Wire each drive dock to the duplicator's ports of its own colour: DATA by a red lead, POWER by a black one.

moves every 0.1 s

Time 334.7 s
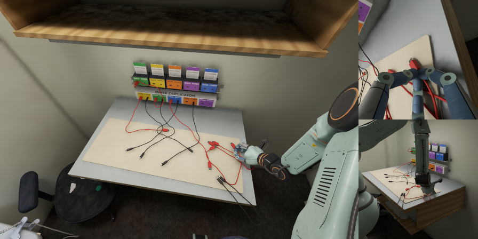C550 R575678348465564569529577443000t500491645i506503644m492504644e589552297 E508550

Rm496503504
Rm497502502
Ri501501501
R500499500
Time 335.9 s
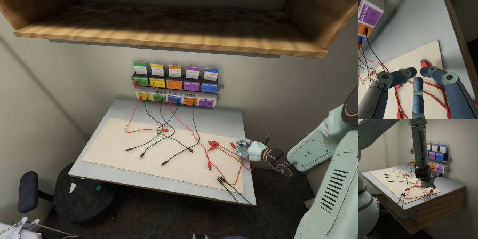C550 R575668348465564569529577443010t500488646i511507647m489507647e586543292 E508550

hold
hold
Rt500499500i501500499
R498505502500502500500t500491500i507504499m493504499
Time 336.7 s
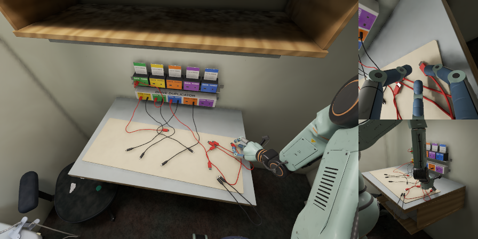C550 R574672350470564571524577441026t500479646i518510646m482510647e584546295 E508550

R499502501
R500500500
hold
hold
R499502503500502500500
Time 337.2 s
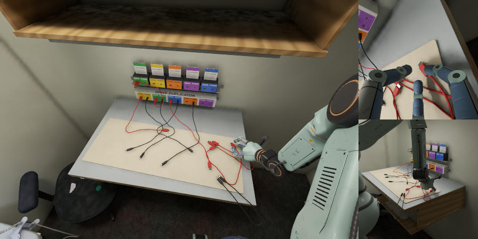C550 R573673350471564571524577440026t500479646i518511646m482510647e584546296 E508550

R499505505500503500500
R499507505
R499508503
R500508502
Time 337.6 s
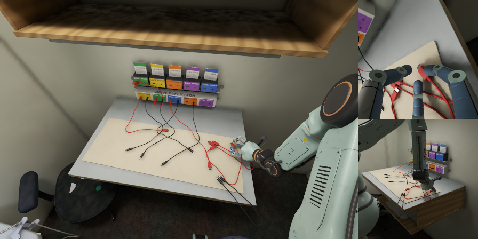C550 R573675352473564572522577440026t500479646i518511646m482510647e583549298 E508550

R500507500
R500506500
R500505500
R500503500
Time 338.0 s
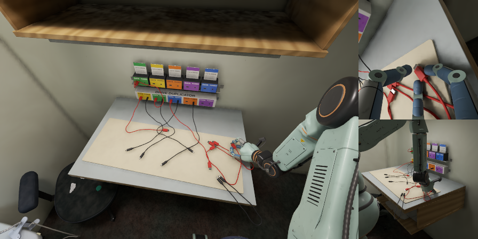C550 R573678352473564572522577440026t500479646i518510646m482510647e584551300 E508550

hold
Ri501502501m499502500
Rm499503500
hold
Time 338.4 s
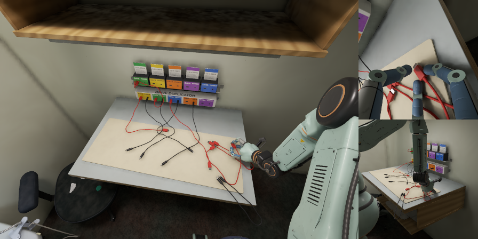C550 R573678352473564572522577440025t500479646i518509646m482509646e584552300 E508550

Ri501503501
Rm499504501
hold
Rt500503500i498501501m502502501
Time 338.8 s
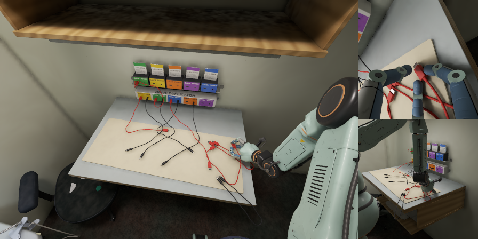C550 R573678352473564572522577440025t500479646i518509646m482509646e584551300 E508550

Rt500505500i497499501m503499501
Rt500505500i496499500m504499500
Rt500505500i495498500m505498500
Rt500504500i495498500m506498500
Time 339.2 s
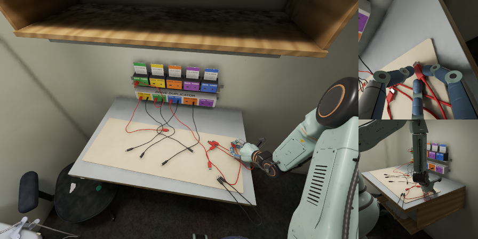C550 R573678352473564572522577440018t500484647i515508647m484508647e584552300 E508550

Rt500502499i496499498m505499498
Rt500510495i486493492m515493492
Rt500517491i477488485m524488485
Rt500518490i473487482m527487482
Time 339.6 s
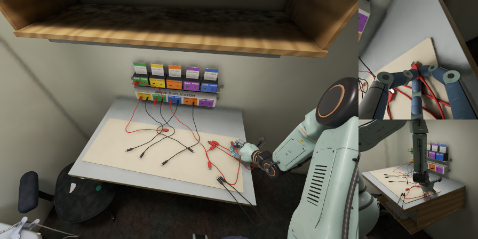C550 R573678352473564572522577440006t500494643i513503645m487503646e584552300 E508550

Rt500512494i475490484m525490484
Rt500509495i476491486m523491486
Rt500508495i478492487m522492487
Rt500506496i480493489m520493489
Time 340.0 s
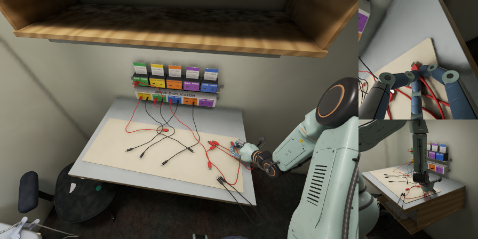C550 R573678352473564572522577440005t500495643i513503646m487503646e584552300 E508550

Rt500504497i482494490m518494490
Rt500504498i483495491m517495491
Rt500504498i484495492m516495492
R500499500t500504498
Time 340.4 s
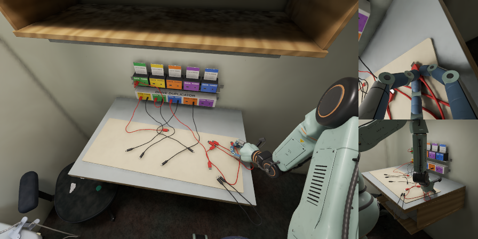C550 R573678352473564572522577440006t500494643i513503646m487503646e584552300 E508550

R500497500m515495492
R500493500t500503498i485496492
R500490500i485496493m514496493
R500486500
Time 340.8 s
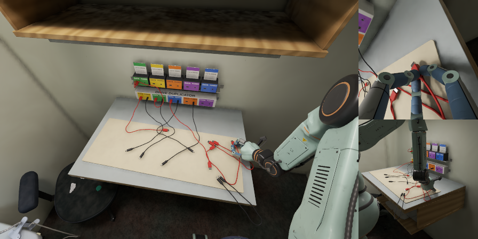C550 R573675352473564572522577440006t500494643i513503646m487503646e583549298 E508550

R500483500m515496493
R500482500i484495492
R500483500
R500488500i485495492
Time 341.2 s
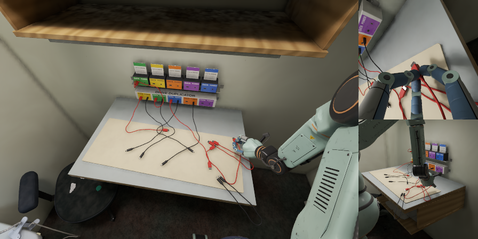C550 R573667352473564572522577440006t500494643i513503646m486503646e581543294 E508550

Ri485496492
hold
hold
R494487503497500502500
R488473507493500504500
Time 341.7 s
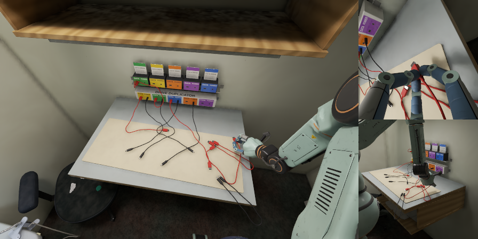C550 R572665352472565571521576438006t500494643i513503646m486503646e579540292 E508550

R481467511490499503500
R475469514489499502500
R469473518489499500500m515495492
R465479520489500497500
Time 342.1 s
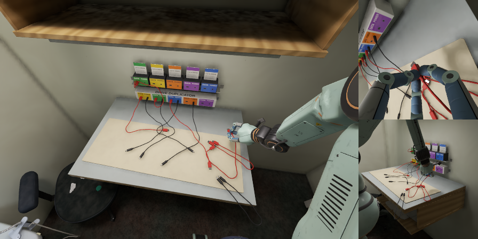C550 R561652358469574559520566428006t500494643i513503646m486503646e567528284 E508550

R463485521491501495500
R461488522493502495500i485495492
R460491523495504494500
R460494523497506493500
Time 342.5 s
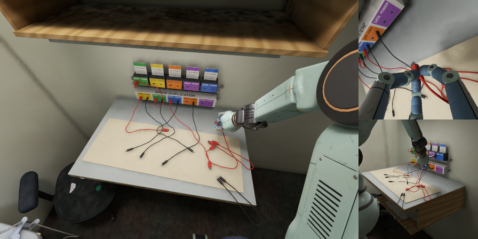C550 R545647368477583551523556420006t500494643i513503646m486503646e555526284 E508550

R460499524500507494500t500504498
R461503526503509495500
R462508528504510495500
R462511530506511495500
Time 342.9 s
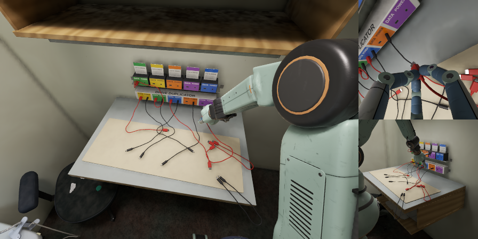C550 R529649379491583555517556419006t500494643i513503646m486503646e543530289 E508550

R465512530508511497500
R467511528510511498500
R469512527511510500500m514495493
R472512526512509502500
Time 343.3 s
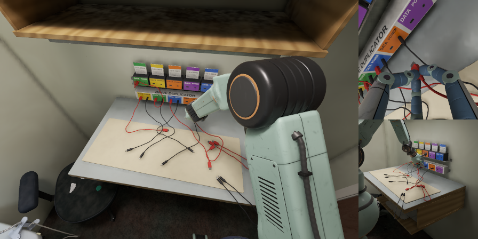C550 R515654391504576565507565424006t500494643i513503646m486503646e531540297 E508550

R476512526514509504500
R482512527514508505500i485496492
R489511527511505504500
R496510527507503503500
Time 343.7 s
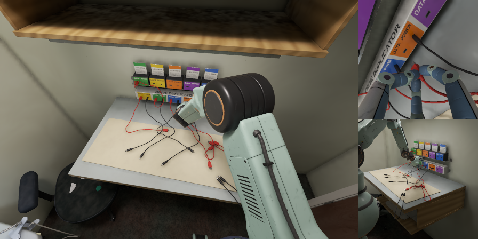C550 R507658403508563577495578437006t500494643i513503646m486503646e524552304 E508550

R501508525
R503506520
R502503512
Rm514494493
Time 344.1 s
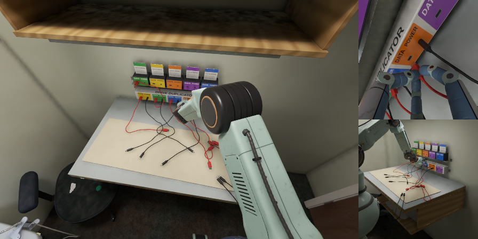C550 R507661412508561579493579439006t500494643i513503646m486503646e524559308 E508550

hold
hold
R502501503501500500500t500503498
R503501505m513495493
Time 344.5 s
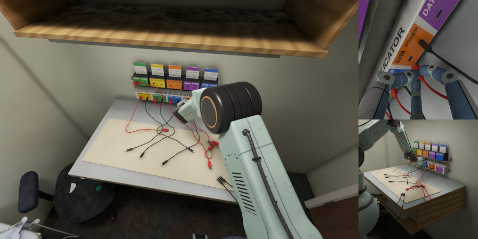C550 R508661413508560579493580440006t500494643i513503646m486503646e524559308 E508550

R503501506
R502500506t500504498m514495493
R501500504t500505498i484495492m515495492
R500500503i484495491m516494492
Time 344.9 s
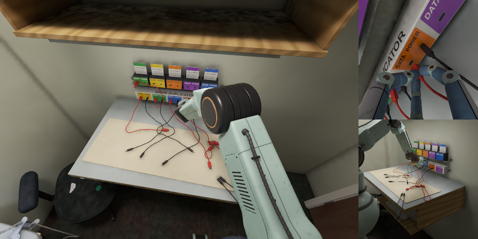C550 R508661415508560579493580440006t500494643i513503646m486503646e525560309 E508550

R500500503
R501500503t500504498i485495492m515495493
R501500503t500503498i486496493m513496493
R501500503t500502499m512496494
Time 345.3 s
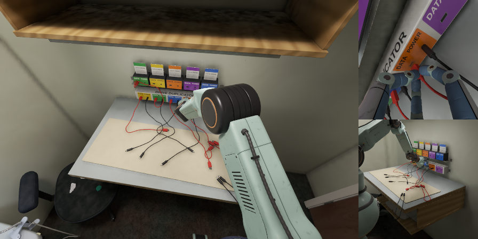C550 R509661416508560579493580440006t500494643i513503646m486503646e525561310 E508550

R501500504i487496494
R501500506
R501500507
R502501507i487495493
